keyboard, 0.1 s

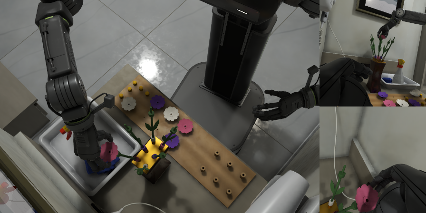R -180 807 218, 29 95 10, -9 13 -99, 48, tips 14 11 105, 18 71 106, 3 71 106, -8 33 56, -18 33 50. L 254 987 419, -82 47 33, 53 40 75, 81, tips 13 11 103, 17 -89 104, 3 -90 106, -11 -90 102, -24 -88 86. Base. Camera 1912, -6 92 38, 100 6 0

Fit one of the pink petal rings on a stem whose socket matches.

R> f1 x15
